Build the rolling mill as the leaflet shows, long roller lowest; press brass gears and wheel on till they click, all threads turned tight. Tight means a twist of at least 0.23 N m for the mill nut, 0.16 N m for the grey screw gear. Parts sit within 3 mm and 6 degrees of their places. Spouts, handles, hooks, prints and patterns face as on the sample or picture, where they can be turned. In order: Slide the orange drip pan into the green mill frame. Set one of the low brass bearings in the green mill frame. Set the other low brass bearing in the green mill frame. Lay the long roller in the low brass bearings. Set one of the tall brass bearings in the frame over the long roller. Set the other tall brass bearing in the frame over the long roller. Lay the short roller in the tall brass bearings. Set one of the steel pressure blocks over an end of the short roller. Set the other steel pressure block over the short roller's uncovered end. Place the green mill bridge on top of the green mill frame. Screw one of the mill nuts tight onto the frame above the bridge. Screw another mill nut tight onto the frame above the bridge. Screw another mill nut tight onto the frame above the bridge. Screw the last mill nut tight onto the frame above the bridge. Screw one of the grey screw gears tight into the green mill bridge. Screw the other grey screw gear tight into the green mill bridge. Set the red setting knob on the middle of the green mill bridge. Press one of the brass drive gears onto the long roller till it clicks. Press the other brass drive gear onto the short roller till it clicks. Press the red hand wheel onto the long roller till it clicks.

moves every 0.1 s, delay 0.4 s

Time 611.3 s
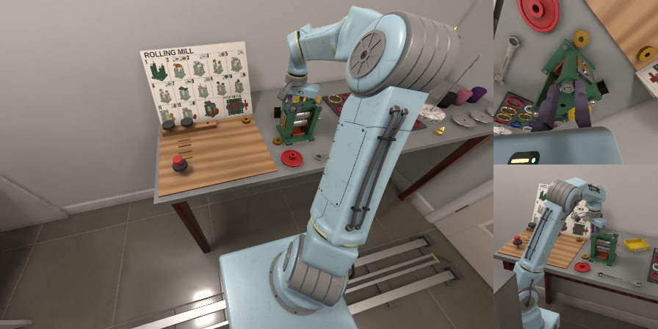C550 R539600397500600499404500527025e551527320

R504500496500449501500
R504500497500450500500e514502498
R504500497501449500500e516503499
R506501498500448501500
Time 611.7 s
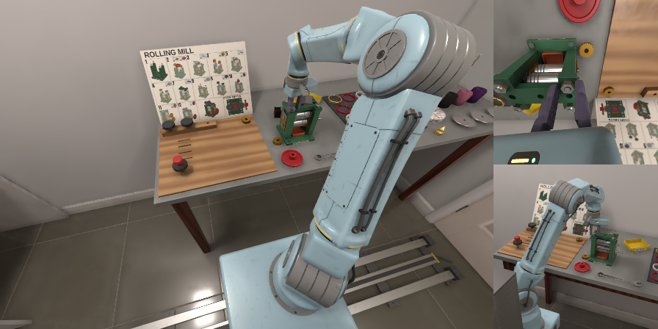C550 R539600394500600499414499450025e555527318

R506500499500450501500
R505500501500450500500
R505500502500449500500
R505500503500448501500
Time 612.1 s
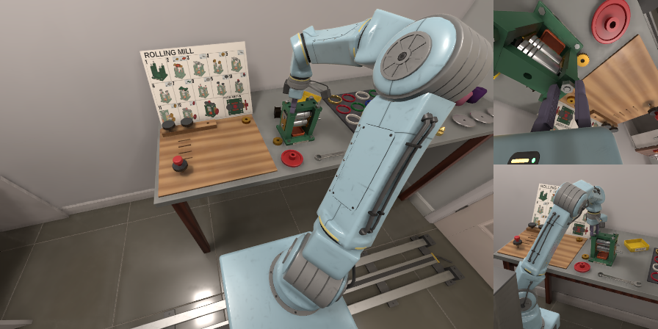C550 R541600393500600499474499403025e561528317

R505500503500449501500e517510505
R504500504500448500500e519512507
R502501504500457500500e521515509
R498500503500477500500e513511507
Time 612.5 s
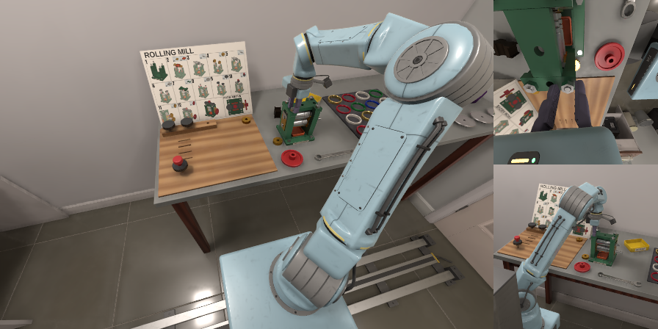C550 R543600393500600499549499413025e566530318

R497500502500494500475
hold
hold
hold
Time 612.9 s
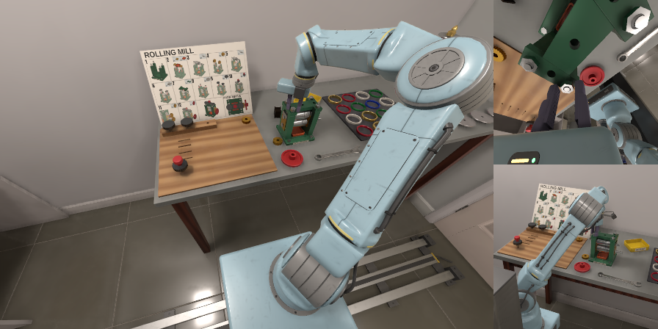C550 R545600395500600499593500463025e575535320

hold
hold
R500501500500509500500
R500501499500528500500
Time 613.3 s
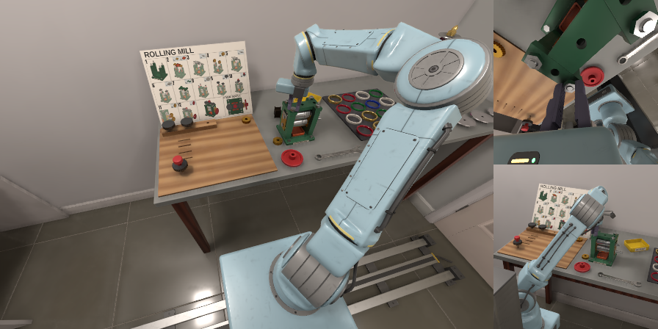C550 R544600395500600499594500465017e575536321

R499501498500544500500
R498501498500551500500
R498501498500552500500e488492496
R498501499500551499500
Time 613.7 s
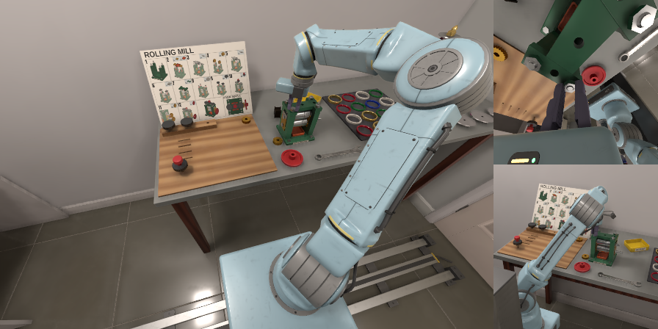C550 R543600395500600499589500454016e575536321

R497501499500551499500
R497501500500551499500
R497501501499551499500e488496500
R498501501500551499500
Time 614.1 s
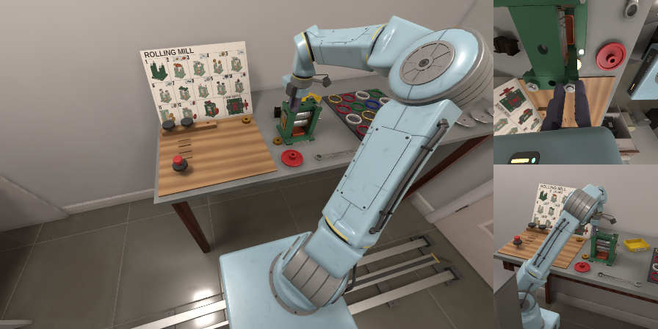C550 R542600394499600499533499406016e570532319

R498501502500551500500
R498501502499552500500
R499501503499553499500
R499501503499554499500e490499502
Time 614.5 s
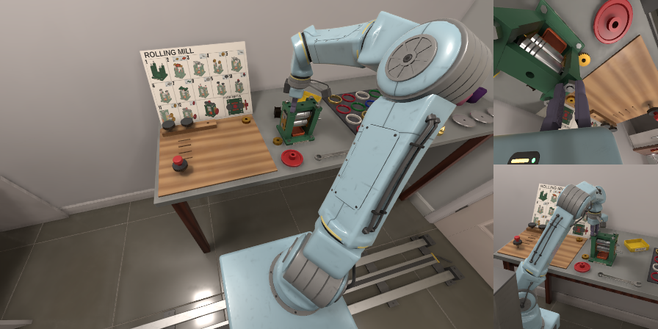C550 R541600394499600499458499409016e564529318

R500500503500553500500
R501500503500553500500
R501501503499554499500
R502500503499553499500
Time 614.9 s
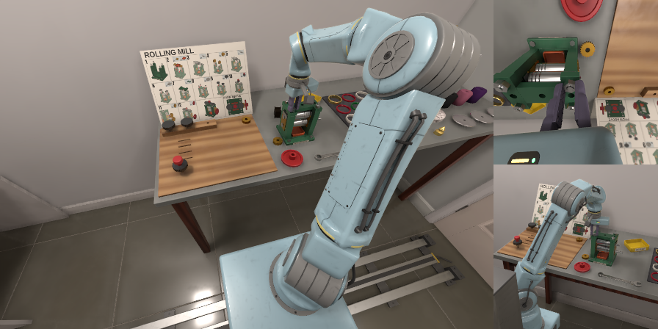C550 R540600395500600499406499466016e557528319

R502500503499553500500
R503500502500554500500e493500502
R503500502500553499500
R504500501500554499500
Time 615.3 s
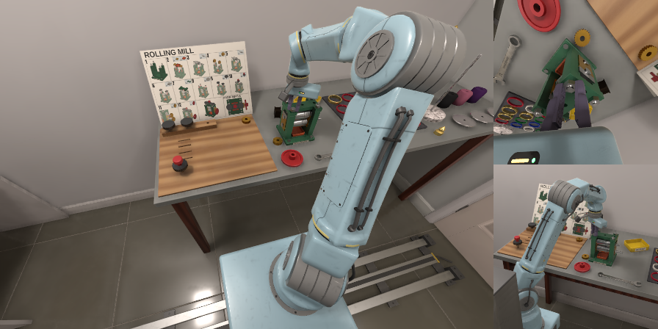C550 R540600397500600499411500546016e553527319

R504500500500554500500
R504500500500554500500
R504500499499553500500
R503500498499553500500e494499499
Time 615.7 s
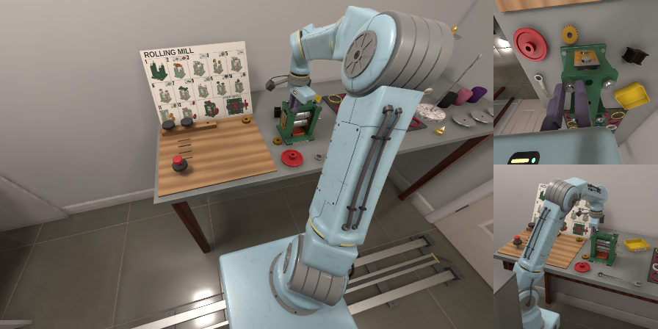C550 R541600398500600499472501596016e549527320

R503500498500554499500
R503500497500554499500
R502500497500551500500
R501500497500549500500
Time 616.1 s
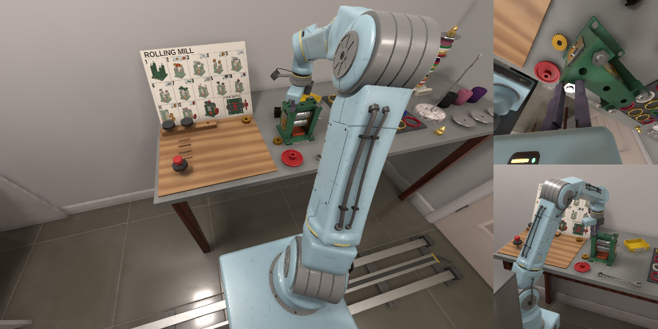C550 R543600398500600499551501586016e544526320

R501500498500537500500
R500500498500526500500
R500500499500522500500
R500500499500522500500e500499499
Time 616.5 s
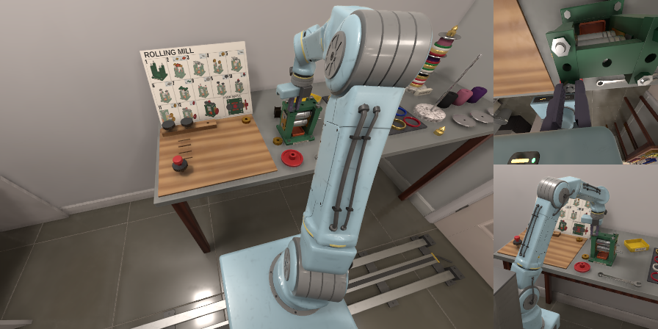C550 R544600396500600499597501523016e541525319

R500500499500521500500e495499500
R500500499500515500500
R500500500500507499500
hold
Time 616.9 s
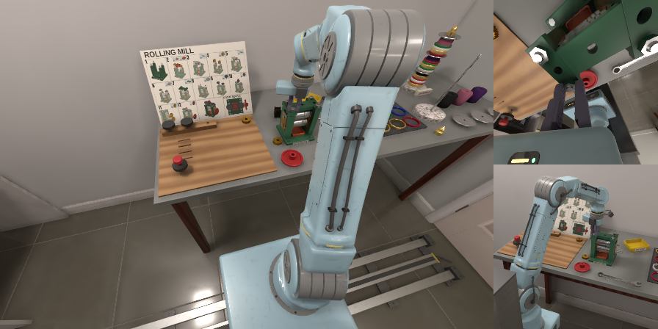C550 R544600396499600499598500482016e538525318

hold
R500500500500500500510
R500500500500500500509
hold
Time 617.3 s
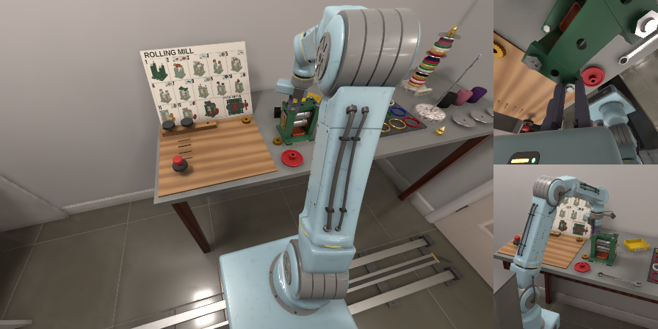C550 R544601395500600499593500464016e537525318

hold
R501500501500495500500
R502500502500476500500
R504500503500458500500
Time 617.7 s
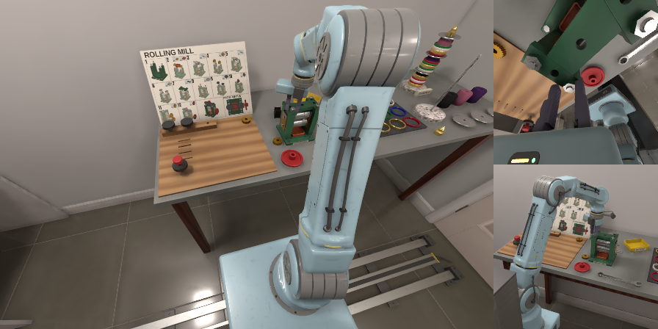C550 R544601395500600499593500464025e537525318

R503500504500449500500
R500501505500447500500
R498501505500447500500
R497500505500446500500
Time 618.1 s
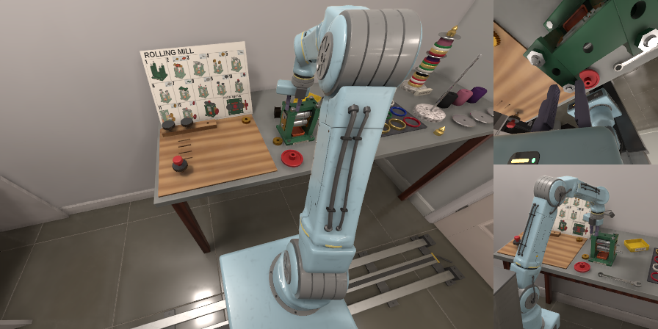C550 R544601396500600499599500488025e537525318

R496500504500447500500
R494500503500446500500
R494500502500446500500
R494500501499447500500e510502502
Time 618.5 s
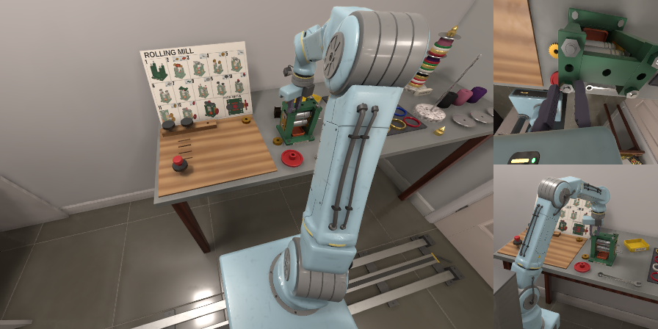C550 R544601398500600499578500563025e541526320

R495500500499447500500e511502501
R495500499500446501500
R495500497500447501500
R496500496500447500500
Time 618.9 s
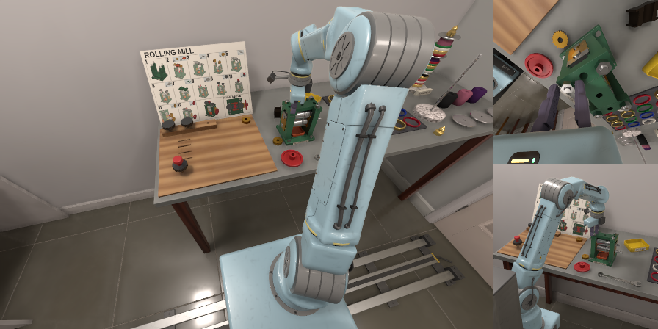C550 R542601399500600499507501600025e544526321

R496500495500446500500
R497500495500447500500
R499500494500446500500e512500496
R500500494500447500500
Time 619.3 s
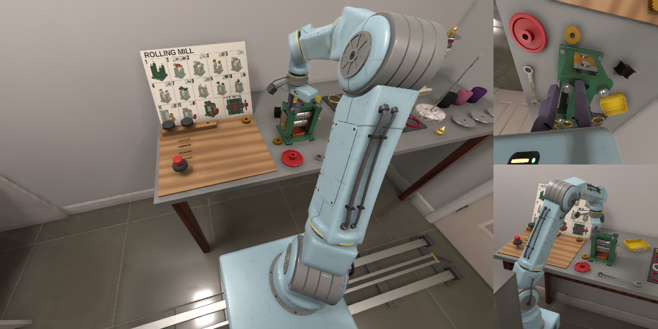C550 R540601398499600499432501573025e548527321

R501500495500449501500
R501500495500448501500
R503500495500450500500
R504500496501449500500e514502497
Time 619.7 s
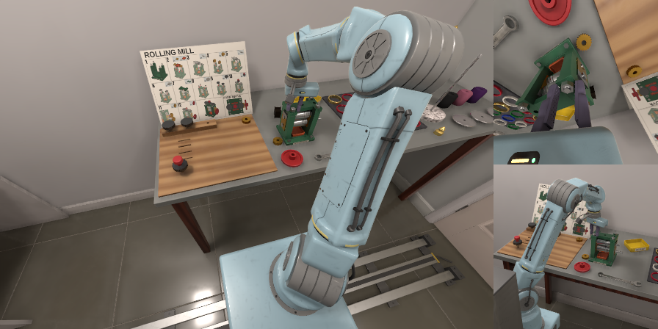C550 R539601396500600499400500501025e552527319

R505500497500449500500
R506500497500449500500
R504500499500449501500
R505500500500450501500
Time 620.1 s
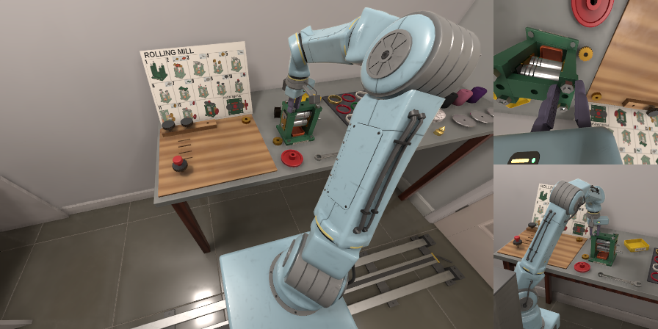C550 R540601394500600499429499430025e556527318

R506500501500448500500e517506502
R505500501500449500500
R505501503500449501500
R504501504500450501500
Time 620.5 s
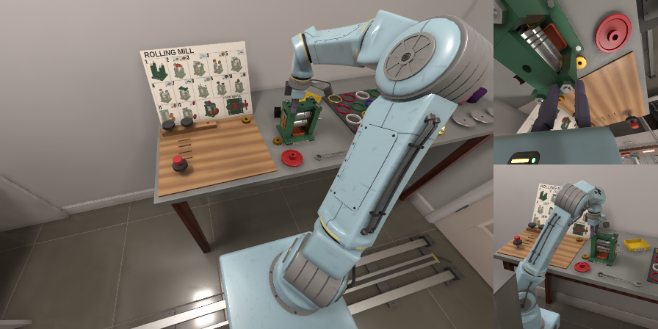C550 R542600393500600499499499400025e562528317

R504500504500450500500e520513508
R501500504500462500500e520514509
R498500503500483500475e510509506
R496500502
